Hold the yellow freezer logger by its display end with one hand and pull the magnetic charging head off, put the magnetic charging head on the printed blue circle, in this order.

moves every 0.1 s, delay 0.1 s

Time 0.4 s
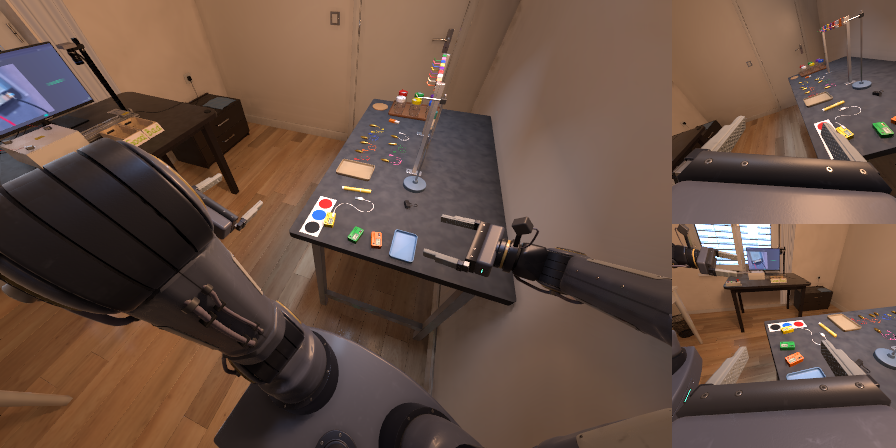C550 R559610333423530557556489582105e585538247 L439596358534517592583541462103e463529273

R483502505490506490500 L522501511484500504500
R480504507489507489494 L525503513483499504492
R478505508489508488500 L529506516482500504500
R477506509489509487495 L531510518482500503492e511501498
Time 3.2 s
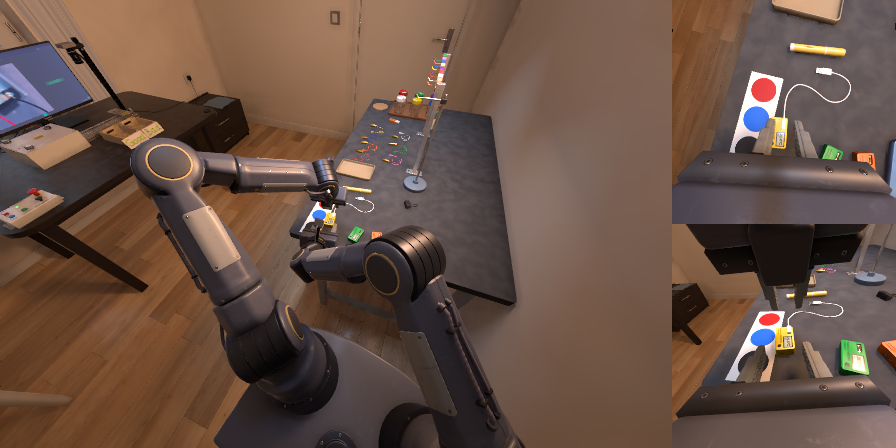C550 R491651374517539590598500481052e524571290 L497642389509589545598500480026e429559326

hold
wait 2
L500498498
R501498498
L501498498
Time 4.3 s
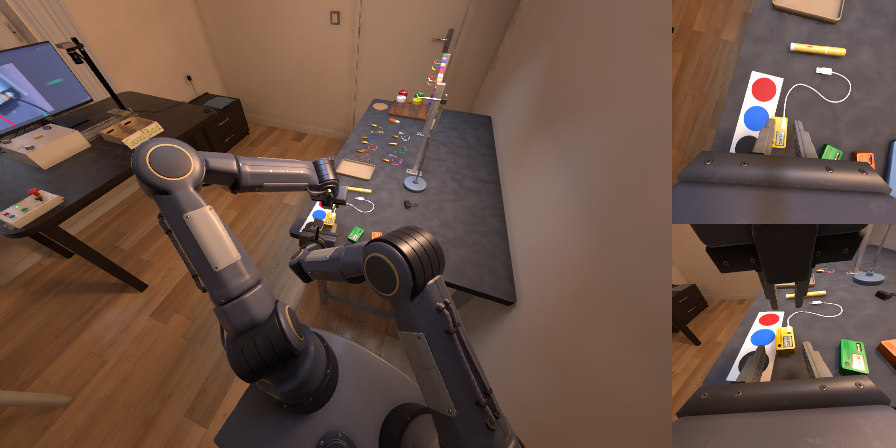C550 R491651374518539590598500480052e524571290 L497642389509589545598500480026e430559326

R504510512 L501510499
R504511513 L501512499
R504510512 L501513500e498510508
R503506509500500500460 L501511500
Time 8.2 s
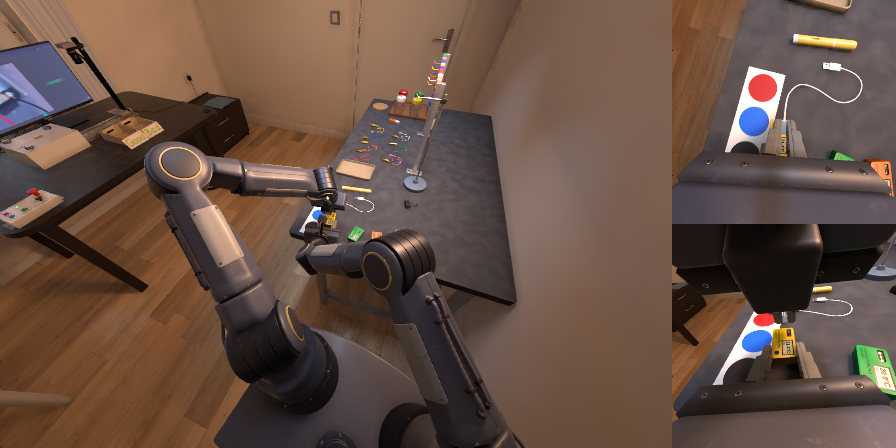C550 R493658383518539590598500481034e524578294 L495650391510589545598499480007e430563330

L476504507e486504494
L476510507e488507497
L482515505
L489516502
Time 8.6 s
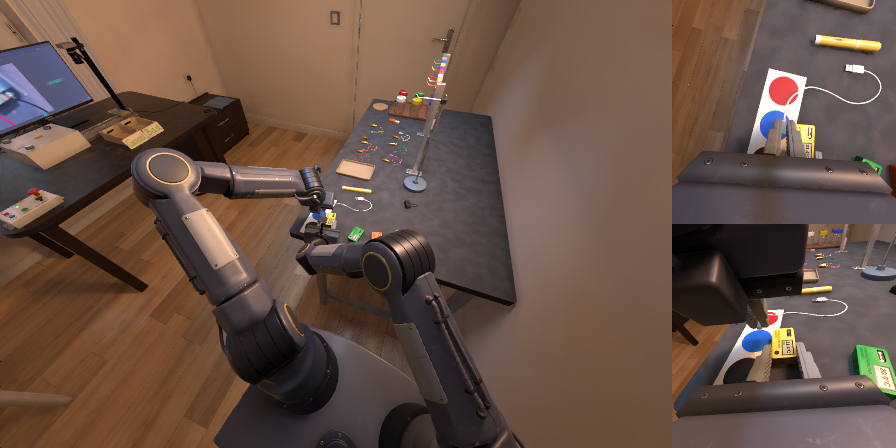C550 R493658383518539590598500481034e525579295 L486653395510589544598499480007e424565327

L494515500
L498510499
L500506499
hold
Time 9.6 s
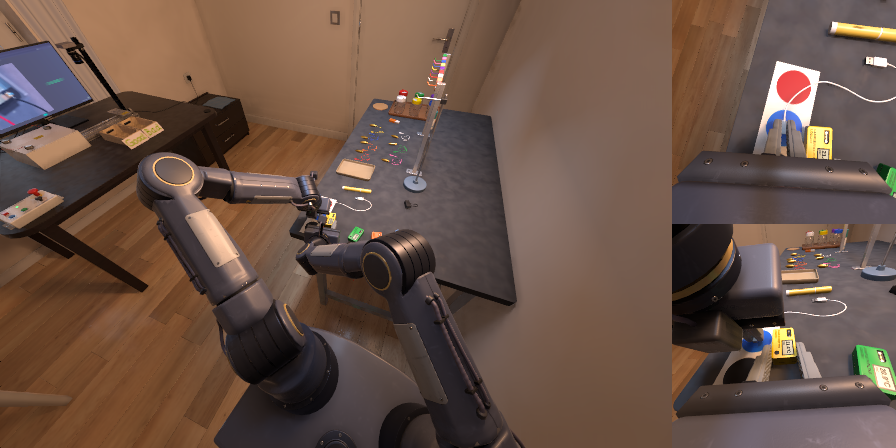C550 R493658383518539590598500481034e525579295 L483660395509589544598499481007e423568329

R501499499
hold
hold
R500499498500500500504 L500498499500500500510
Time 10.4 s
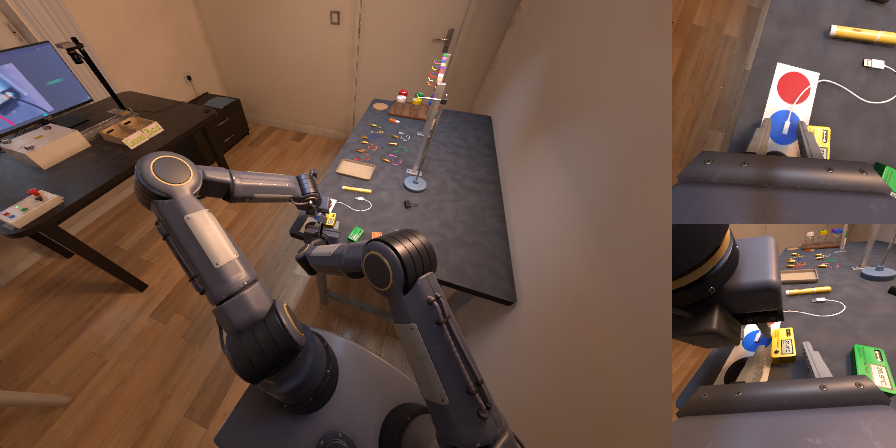C551 R493657382518539590598500481052e525577294 L483658395509589544598499481044e423567328

R496481478 L500465496
R496481478 L500464496e499486484
R497486483 L500471497
R498491489 L500482498
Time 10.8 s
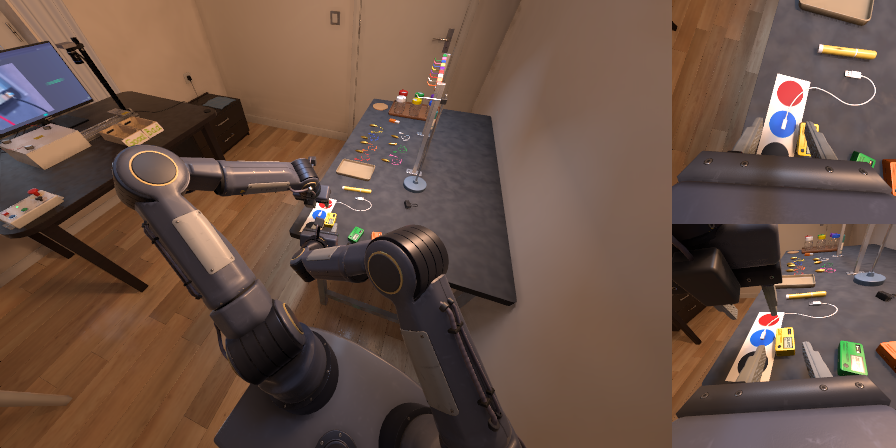C550 R492651374518539590598500481052e525570290 L483646394509589544598499481060e424559321

R500496494 L501492498
hold
R500499499 L500499499
hold
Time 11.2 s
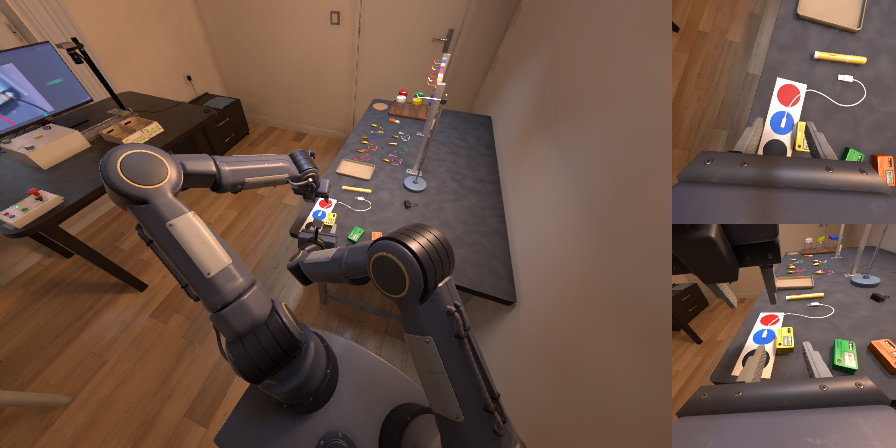C550 R491648370518540590598500481052e525567288 L483639394509589544598499481060e424558319

hold
hold
hold
hold
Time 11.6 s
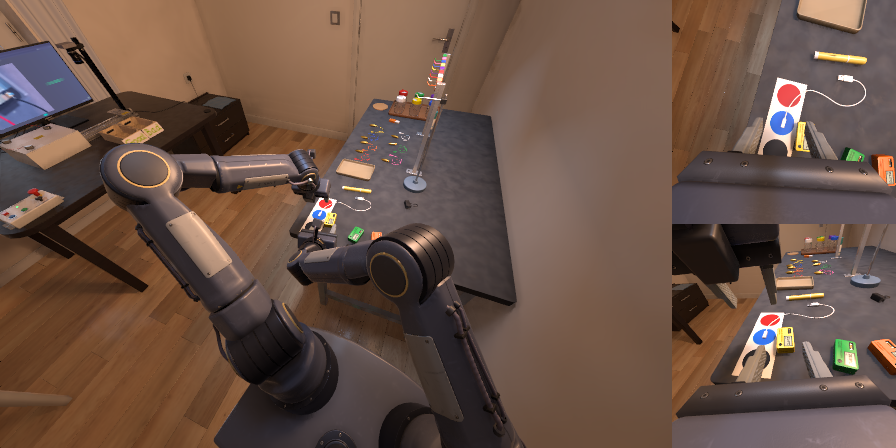C550 R491648371518539590598500481052e525567288 L483639394509589544598499481060e424558319

hold
hold
hold
hold
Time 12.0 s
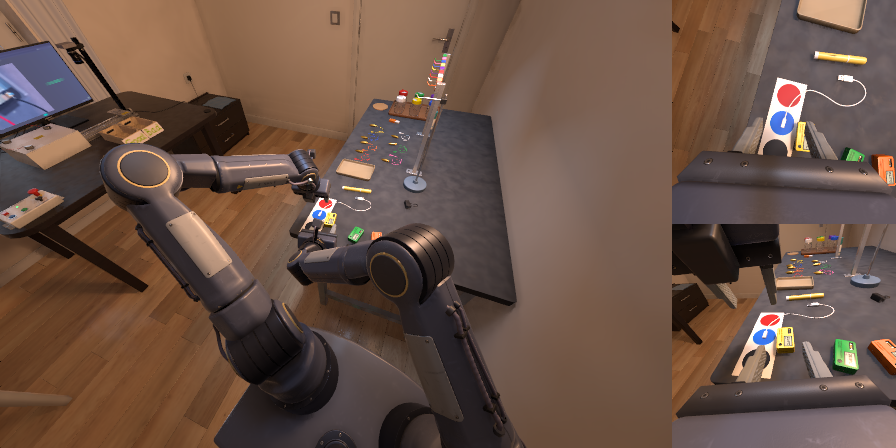C550 R491648371518539590598500481052e525567288 L483639394509589544598499481060e424558319

done
